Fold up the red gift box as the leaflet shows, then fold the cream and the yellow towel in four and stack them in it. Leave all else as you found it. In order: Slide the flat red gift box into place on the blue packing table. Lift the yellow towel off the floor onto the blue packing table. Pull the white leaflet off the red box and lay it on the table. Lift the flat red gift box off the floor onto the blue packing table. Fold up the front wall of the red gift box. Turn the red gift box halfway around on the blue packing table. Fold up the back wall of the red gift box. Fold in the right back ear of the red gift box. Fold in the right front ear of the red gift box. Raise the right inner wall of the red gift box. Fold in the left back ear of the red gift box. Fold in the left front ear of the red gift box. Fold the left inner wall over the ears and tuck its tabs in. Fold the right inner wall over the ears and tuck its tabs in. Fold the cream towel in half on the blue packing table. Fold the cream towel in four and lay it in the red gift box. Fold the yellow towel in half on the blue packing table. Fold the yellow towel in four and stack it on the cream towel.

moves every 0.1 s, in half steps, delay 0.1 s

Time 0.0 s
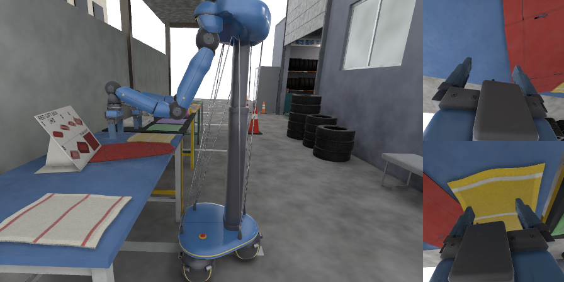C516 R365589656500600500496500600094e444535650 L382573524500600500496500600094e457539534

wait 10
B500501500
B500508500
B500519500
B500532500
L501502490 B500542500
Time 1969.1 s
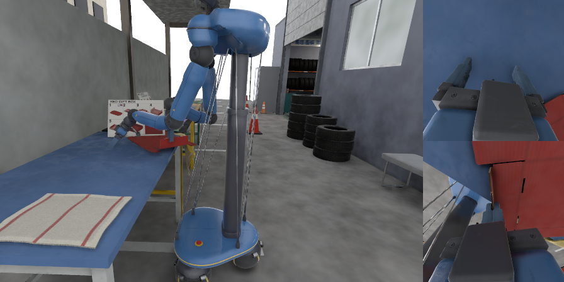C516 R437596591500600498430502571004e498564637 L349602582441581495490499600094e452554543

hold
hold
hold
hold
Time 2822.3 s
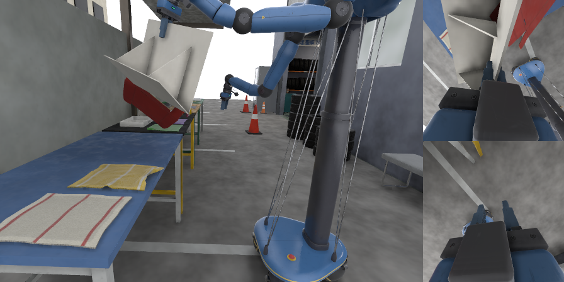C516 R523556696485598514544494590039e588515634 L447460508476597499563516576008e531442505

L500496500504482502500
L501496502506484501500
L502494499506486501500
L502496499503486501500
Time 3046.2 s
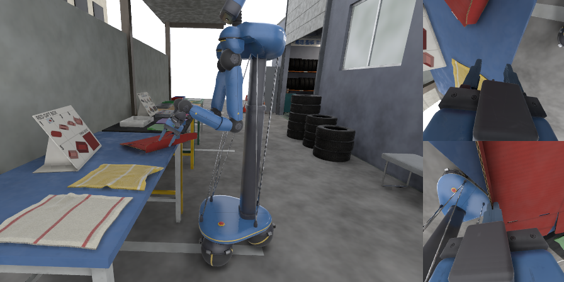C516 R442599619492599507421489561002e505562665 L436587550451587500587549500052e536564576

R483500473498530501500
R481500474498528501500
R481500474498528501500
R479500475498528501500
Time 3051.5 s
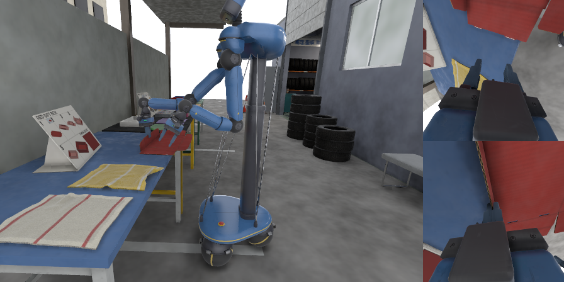C516 R394599623511599499599489498002e461537655 L436587550451587500587549500052e536564576

R500500500500500500540
R500500500500500500540
R500500500503500501540
R500500500503500501540
R500500500500500500540
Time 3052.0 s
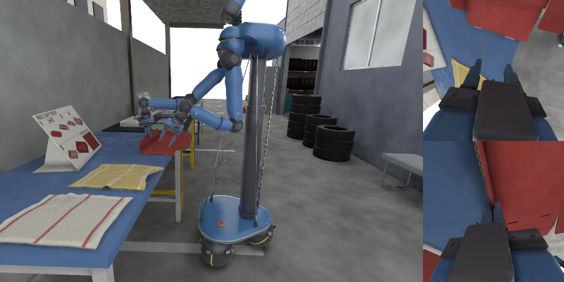C516 R394599623511599500599489498021e461537654 L436587550451587500587549500052e536564576

R500500500500500500540
R501500502500500500540
R500498500500500500540
R500498500500500500540
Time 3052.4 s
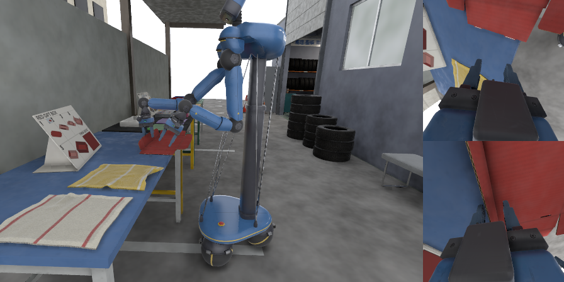C516 R394599624511599500599489498053e461537654 L436587550451587500587549500052e536564576

R500498500500500500534
hold
hold
hold
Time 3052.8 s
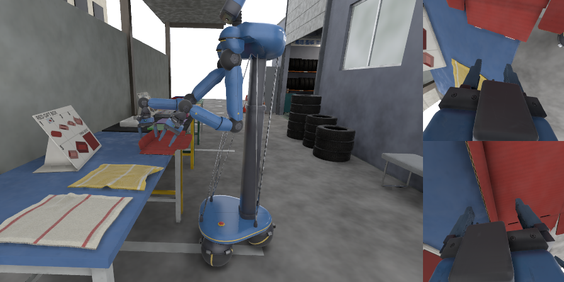C516 R394599624511599500599489498094e461537654 L436588550451587500587549500052e536564576

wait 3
R500496500 L502500503
R500486500 L507500507499500503500
R500474500500498500500 L513500513
R502466503498494501500 L517500520499502503500
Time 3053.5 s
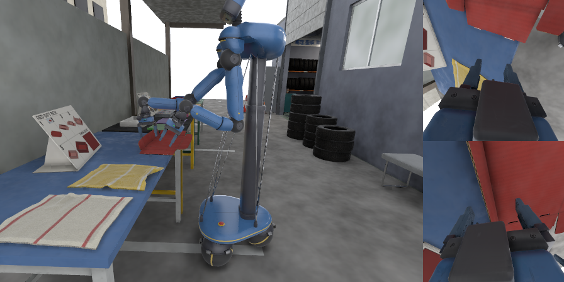C516 R393596624511599500599489499094e461537654 L438588551450586500586550500052e538563577

R509470506499486503500 L522500527500502504500
R516480511499476503500 L526502531
R522488512499468503500 L530502536500500504500
R522496512499468503500 L530500536
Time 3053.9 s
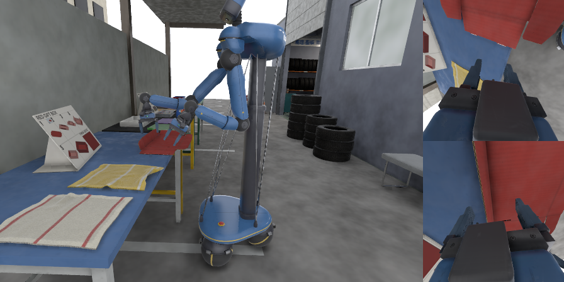C516 R396591626509600501598491516094e465541656 L443588558447585500585553500052e548561579

R522500512498468504500 L530502536500502504500
R522500512498468504500 L530502536500502504500
R522500512499468503500 L530502536500500504500
R522500512499466503500 L530502536500500504500
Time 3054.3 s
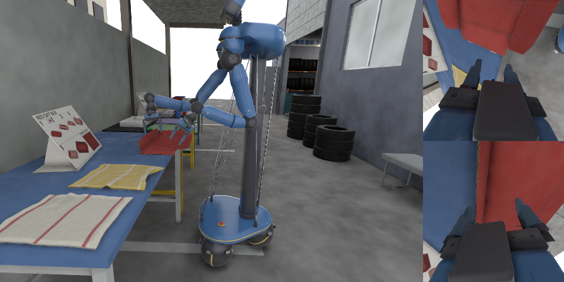C516 R401591628506600501592494540094e470546658 L450588566445583500583555499052e559557577

R523502514499466503500 L530502536500502504500
R523502514499468503500 L530502536500502504500
R522502512498468504500 L526504538500500504500
R520502513498468504500 L523508540500500504500
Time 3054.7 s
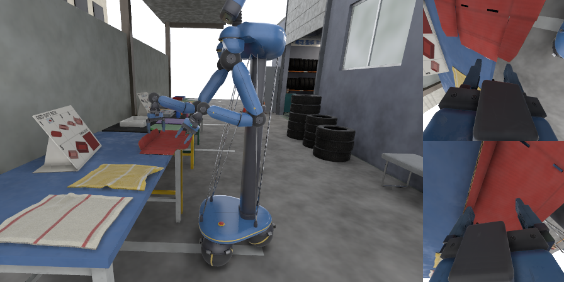C516 R406592631502600501579498562094e476551661 L456589574442581501581558499052e569552570

R520504513499468503500 L518510540500500504500
R522504512501468502500 L514512541500500504500
R522504512501468502500 L512512542500500504500
R520506513498468501500 L513514544
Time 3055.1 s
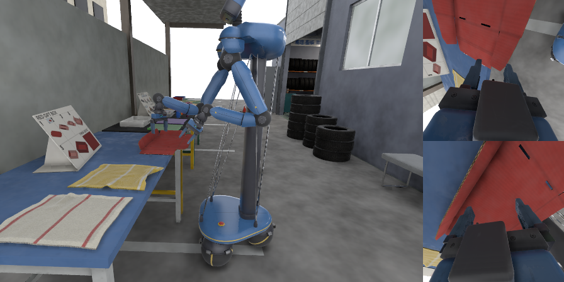C516 R411592634500600501561499579094e482554663 L460592583439579501579561499052e570550554

R519508514498468501500 L513514544499500503500
R521508515500468500500 L511512543500500504500
R521508515502468499500 L511512543
R521508515502468499500 L511514543499500503500
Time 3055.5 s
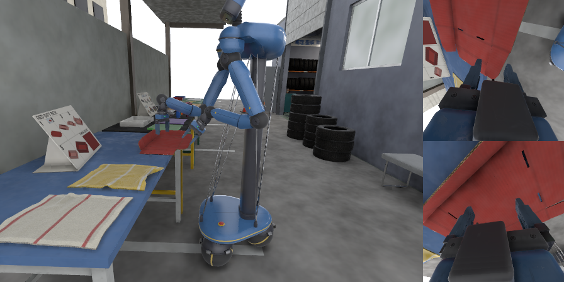C516 R415594637500600500542500591094e486556665 L462594591437578501578563499052e564550544

R520510516500468500500 L511516543499500503500
R520512516500468500500 L510518541
R521516515500468500500 L507520541
R521522515500468500500 L505522542
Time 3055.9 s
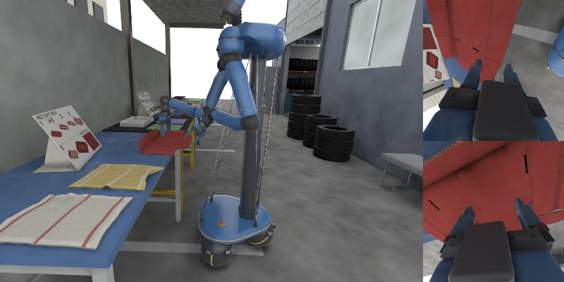C516 R420597640499600501515499599094e492559668 L464599602436577501577564499052e549554537

R516530511500474500500 L505520537
R509538506500486500500 L503518531501502502500
R504538502502494499500 L502516522
R500528500 L501510516500500500500
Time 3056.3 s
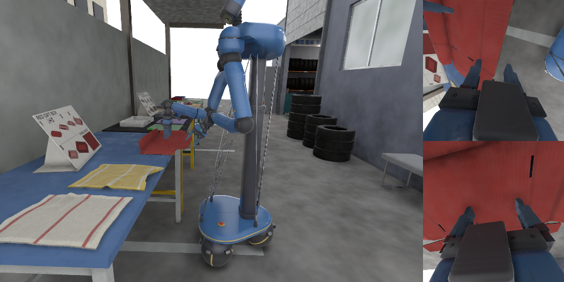C516 R422605642500600501502499600094e496560670 L465603609435576501576565498052e543556539

R500518500500500500500 L499506510
hold
L501500502
hold
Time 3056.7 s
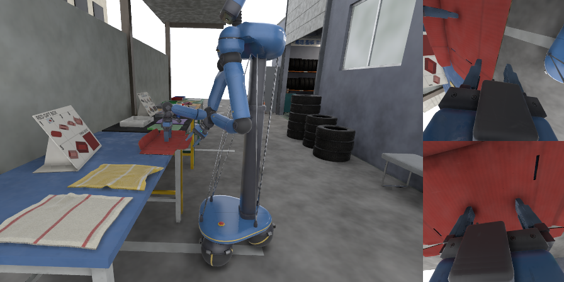C516 R422607642500600501502499600094e496561670 L465604610435576501576565499052e542557540

hold
R500504500
R500514500
R500518500
R500518500
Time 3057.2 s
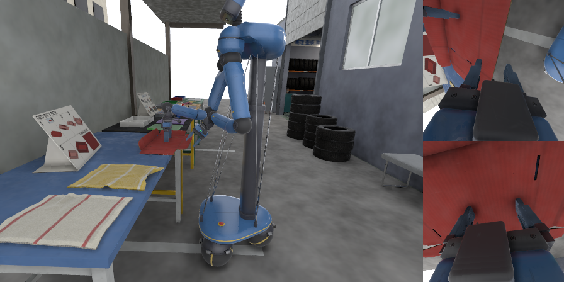C516 R422609642500600501502499600094e496561670 L465604610435576501576565498052e542557540

R501518502500500500500
R501518502
R501520502
R501522502
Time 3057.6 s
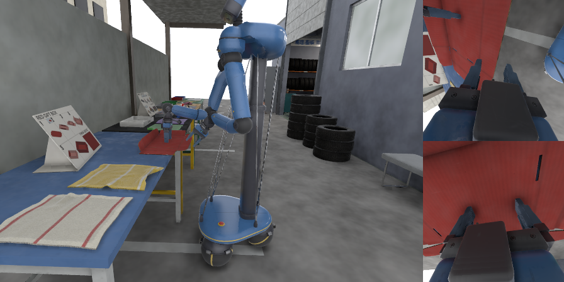C516 R422609642499600500502500600093e496561670 L465604610435576501576565499052e542557540

R501524502
hold
hold
hold
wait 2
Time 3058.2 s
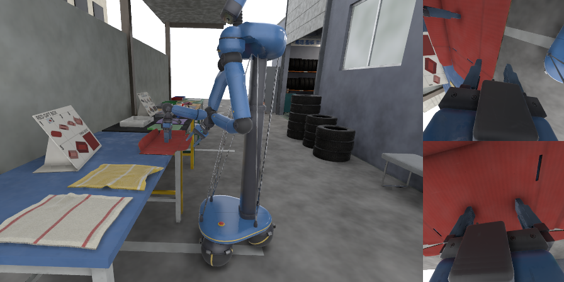C516 R422609642499600500502500600093e496561670 L465604610435576501576565498052e542557540

L488512500501500497500
L479524501
L474526500
L474522500
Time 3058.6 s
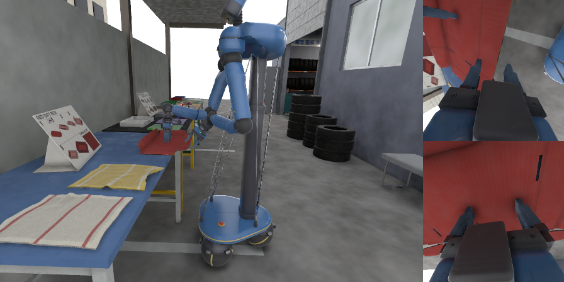C516 R422609642499600500502500600093e496561670 L463607610436577501577564499052e543557541

L472512501
L472502501
L474498500
L478494499
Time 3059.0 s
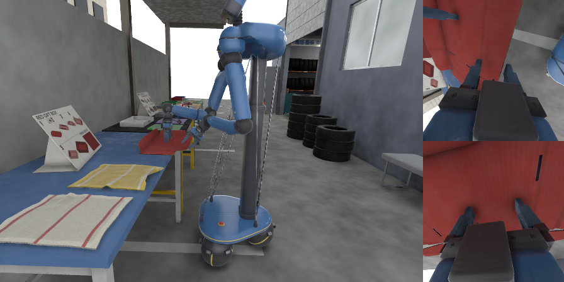C516 R422609642499600500502500600093e496561670 L457609610436577501577564499052e544559547

L486486500
L491478501
L490476499
L487474501
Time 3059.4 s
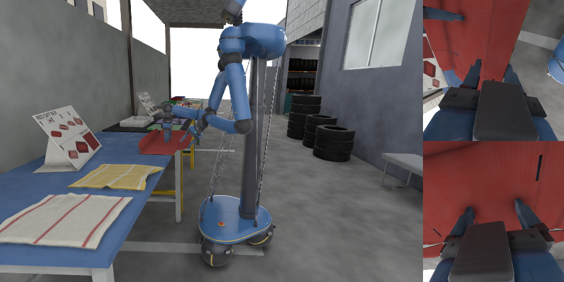C516 R422609642499600500502500600093e496561670 L456605610436577501577564499053e544559548

L485474502
L484474501
L481474503
L478476502
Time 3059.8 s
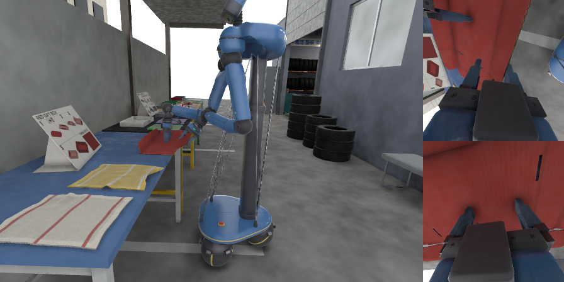C516 R422609642499600500502500600093e496561670 L454601610436577501577564498054e544560549

L476476503
L475480502
L476484503
L476488503
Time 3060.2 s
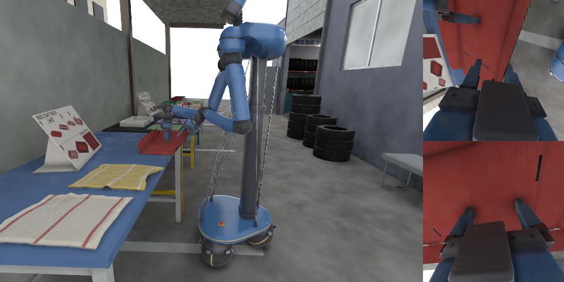C516 R422609642499600500502500600093e496561670 L450596610437577501577563498054e542561553

L475490502
L473490503
L473494503
L473496503
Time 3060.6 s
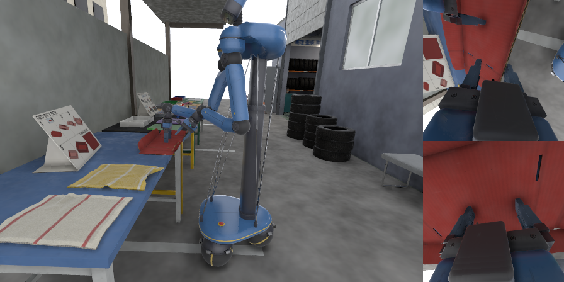C516 R422609642499600500502500600093e496561670 L447594610437578501578563498053e541562556

L473498503
L473500503
L473502503
L473504503
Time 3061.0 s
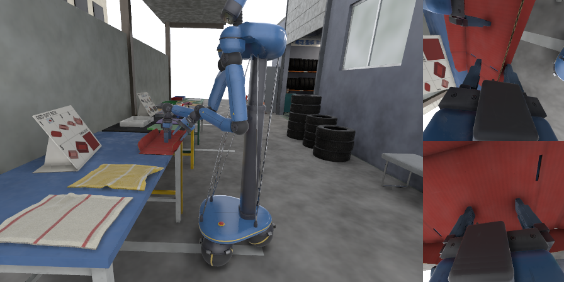C516 R422609642499600500502500600093e496561670 L443594610437577501577563498053e539562559

L475506502
L475510502
L474512500
L472512501
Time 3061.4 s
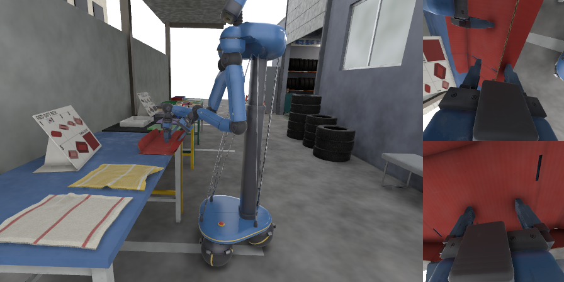C516 R422609642499600499502501600093e496561670 L440595611437577501577563498053e538563561

L472514501
L474516500
hold
L486510500
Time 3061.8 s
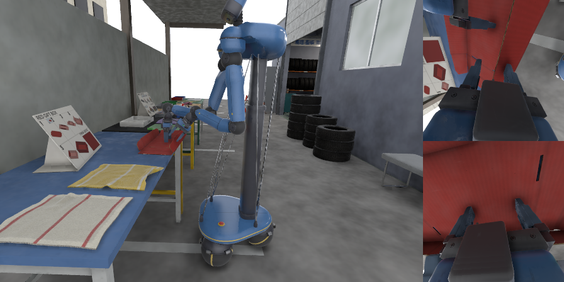C516 R422609642499600500502500600093e496561670 L437596611437577501577563498053e536563563

R504524500
hold
hold
L491508501
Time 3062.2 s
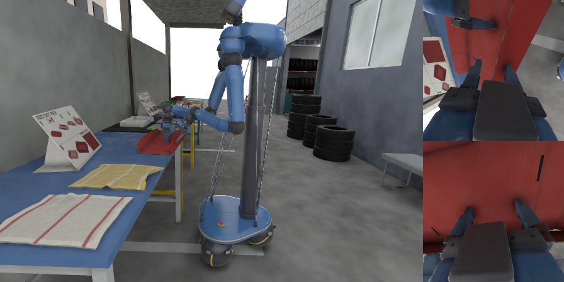C516 R422609642499600500502500600093e496561670 L436596611436577501577564499052e536563562

L488512500
L488516500
L488518500
L490514499
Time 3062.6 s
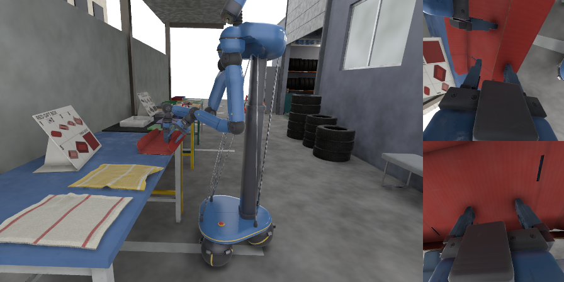C516 R422609642499600500502500600093e496561670 L435598611436577502577564499052e536563563

hold
hold
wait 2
L494508499
L494508499500502500500
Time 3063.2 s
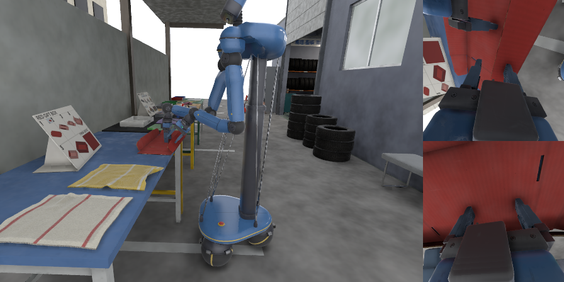C516 R422609642499600500502500600093e496561670 L435598611436577502577564499052e536563563

L492508498500504500500
L489508498
L489506498497504499500
L491506496
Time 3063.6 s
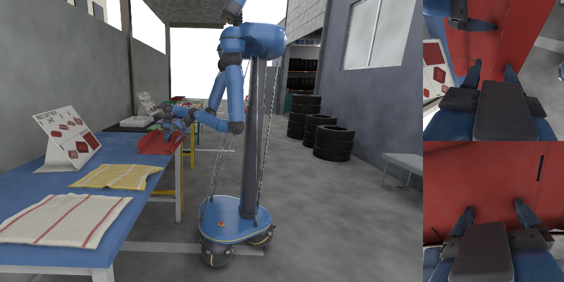C516 R422609642499600500502500600093e496561670 L434598611437577503577563497053e536563564

hold
hold
hold
hold
L501494490
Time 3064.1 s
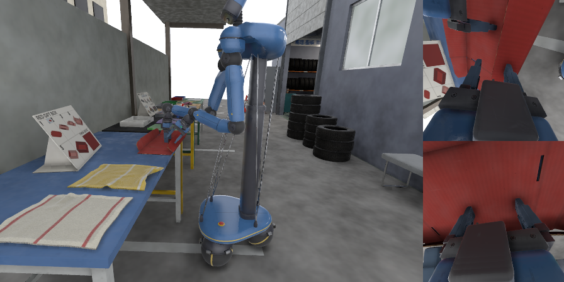C516 R422609642499600500502500600093e496561670 L434598611437577504577563496053e536563564

L509484485
L514484489
L517488494
L518492495
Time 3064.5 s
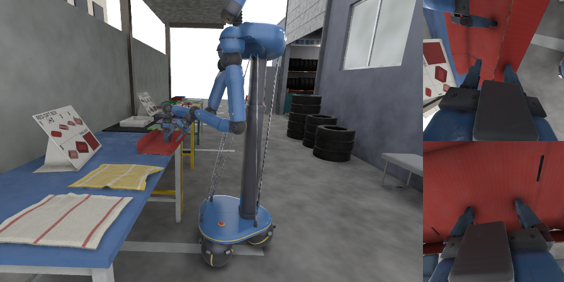C516 R422609642499600500502500600093e496561670 L437595609437577503577564496052e539563561

L518496498
L519500500
L521500499
L521504499
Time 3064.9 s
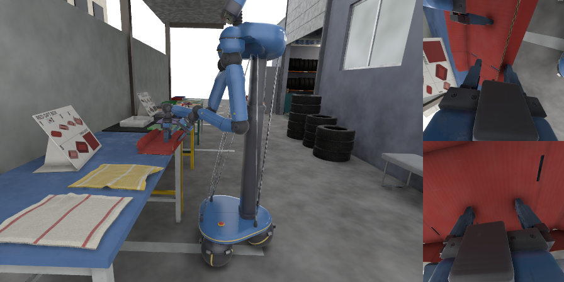C516 R422609642499600500502500600093e496561670 L442594609436577503577564496052e542562558

L521508499
L521510499
L518510498
hold
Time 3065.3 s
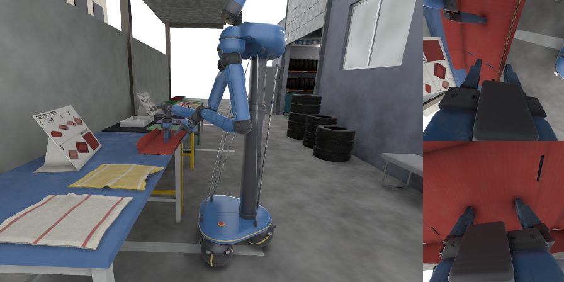C516 R422609642499600500502500600093e496561670 L447595608436577503577564496052e544560554

L500504500
hold
hold
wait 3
L494502499
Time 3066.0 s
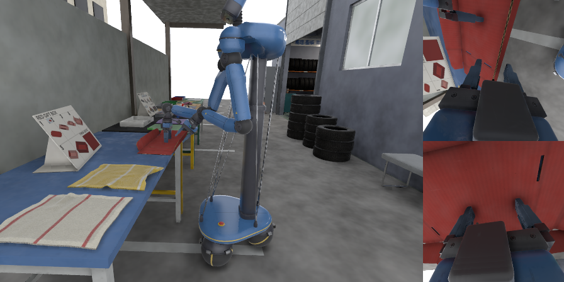C516 R422609642499600500502500600093e496561670 L448596608436577503577564496052e544560553

hold
L496502500
hold
hold
L504498495501500497460
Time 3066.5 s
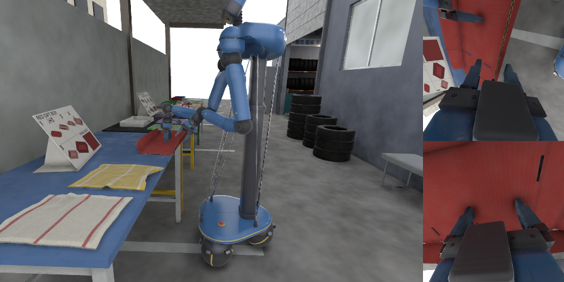C516 R422609642499600500502500600093e496561670 L448596608436577503577564496052e544560554

L511494488501500494460
L519490481500500493460
L526486477499500491500
L531486466500502488500
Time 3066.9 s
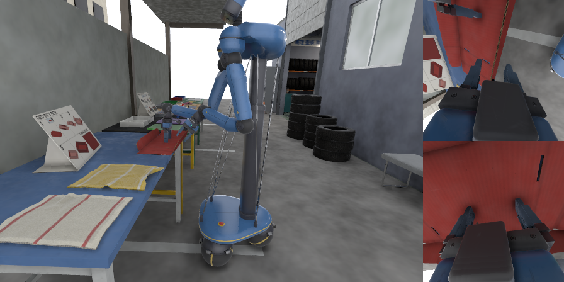C516 R422609642499600500502500600093e496561670 L452594605440580503580560496043e548559552

L530488457500502486460
L519500448499500487472
L506512442498500489500
L500518441501500490500
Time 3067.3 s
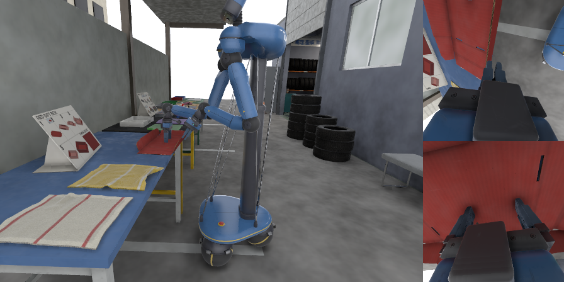C516 R422609642499600500502500600093e496561670 L457593594448585504585552495000e557557554

L498518440501500490500
L499518439498500489500
L497520443497500488500
L489520457498500485500
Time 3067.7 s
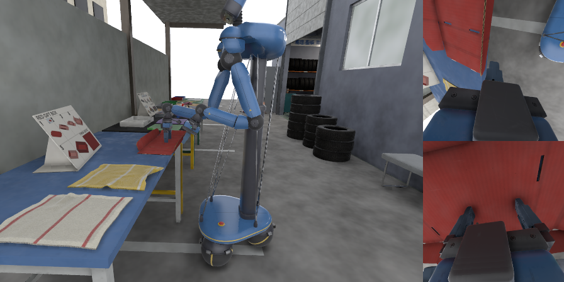C516 R422609642499600500502500600093e496561670 L457597581455589504589545494000e562556566

L479520475499500484500
L476518489499498484500
L481514496499498487500
L488508500
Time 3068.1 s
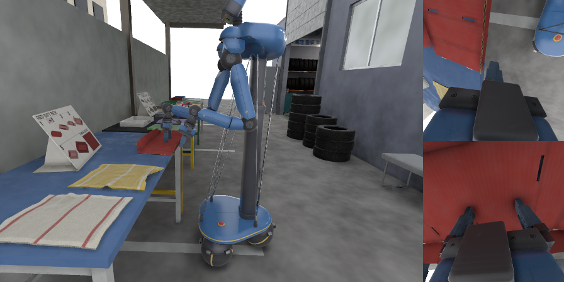C516 R422609642499600500502500600093e496561670 L454601577465594503593535495000e552560570

hold
hold
hold
L476502499500500486500
L457502499498500475500
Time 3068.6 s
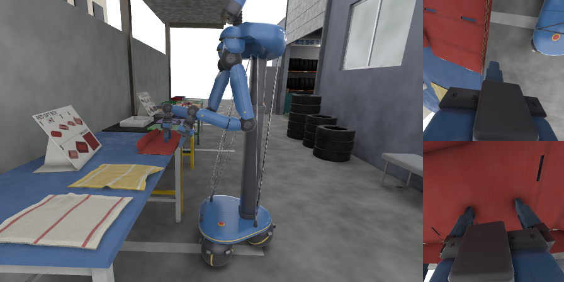C516 R422609642499600500502500600093e496561670 L453601577467594503594533495000e547562570

L454500498497500481500
L463500497
L464500504
L460500511
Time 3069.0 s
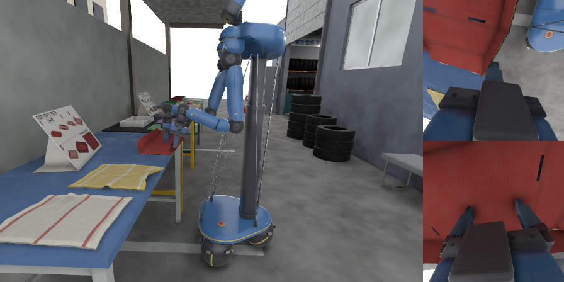C516 R422609642499600500502500600093e496561670 L445601577478597501597523494000e535564571

L459502517
R504526500 L459502521502500499500
L464500530
L469502534
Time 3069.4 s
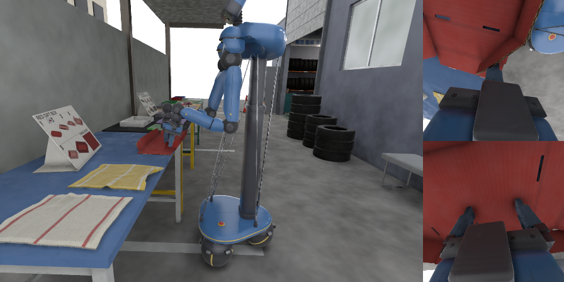C516 R422609642499600500502500600093e496561670 L436601582478597502597522494000e524565572

L477502538
L484502541
L490504540
L494504535
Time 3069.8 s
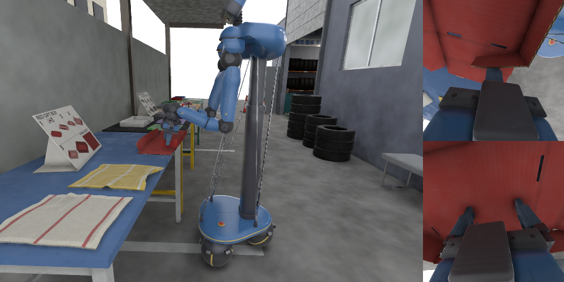C516 R422609642499600500502500600093e496561670 L432601589478597502597522494000e521565573

L498502530
L498500527
L500500526
L503502527
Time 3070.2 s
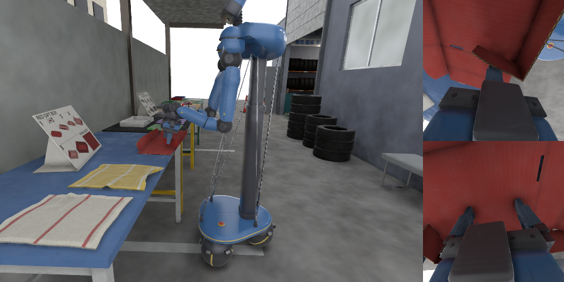C516 R422609642499600500502500600093e496561670 L432601597478597502597522494000e519564573

L505502527
L507502526
L503502517
hold
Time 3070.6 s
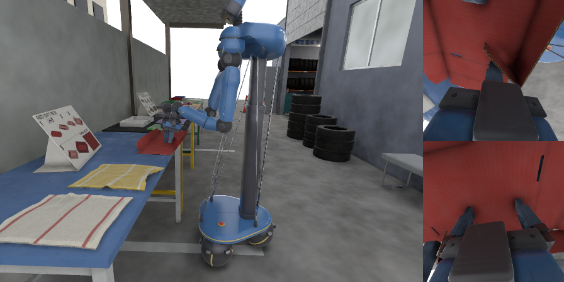C516 R422609642499600500502500600093e496561670 L434601602478597502597523494000e519564574

hold
L497500499
hold
hold
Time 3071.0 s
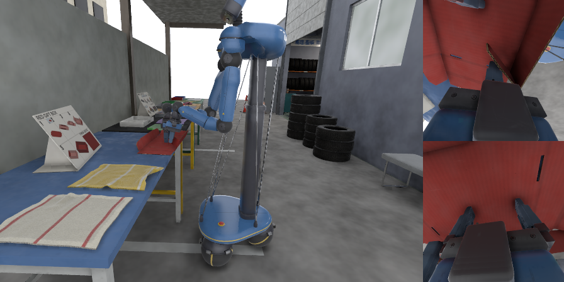C516 R422609642499600500502500600093e496561670 L434601603478597502597523494000e519564574

L491502494
L485502488
L478502481
L473502477
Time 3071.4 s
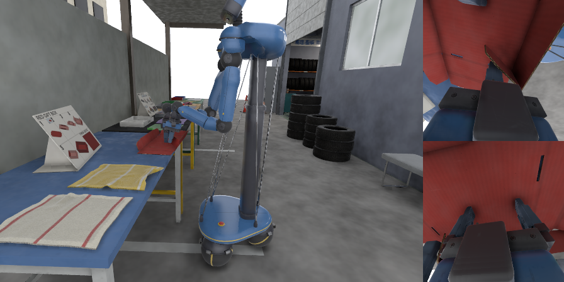C516 R422609642499600500502500600093e496561670 L433601601478597502597522494000e518564574

L465502470500500496500
L458502467498500494500
L455498467499500491500
L456494468499500491500
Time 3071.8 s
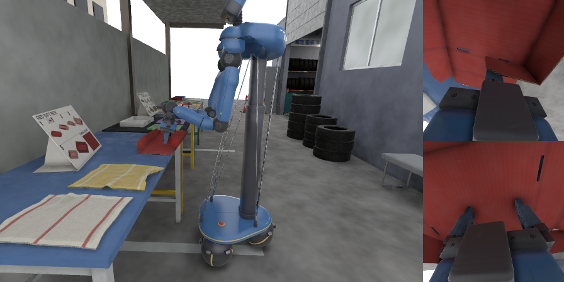C516 R422609642499600500502500600093e496561670 L426601595480598502598520494000e512564575

L454490472499500491500
L455488474500500493500
L452484476498500494500
L450484477498500494500
